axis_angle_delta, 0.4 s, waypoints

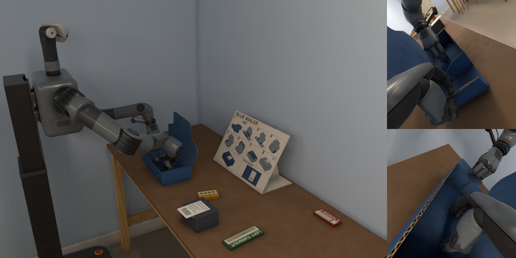R 520 -142 820, 15 1 -99, 6 100 2, 56, tips 16 11 123, 27 85 125, 6 82 125, -13 40 67. L 525 91 857, 6 3 -100, -4 100 3, 0, tips 18 -29 108, 24 -45 105, 6 -44 69, -13 -41 61. Base. Camera -113 -1750 1759, 40 83 -38, 90 -44 -2

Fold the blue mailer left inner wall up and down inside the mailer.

right position: -0.2 -0.5 -1.4; rotation: -0.86 0.50 0.03 1.0; gripper: 3.9; thumb: 0.3 1.0 0.0; index: -0.1 -1.2 0.0; middle: 0.0 0.0 -0.1; ring: 0.0 0.0 0.0
left position: 0.2 0.2 -0.2; rotation: 0.39 0.42 -0.82 1.7; thumb: 0.1 -1.3 -0.7; index: -0.1 1.1 -0.8; middle: 0.0 0.0 -0.5; ring: 0.0 -0.1 -0.3
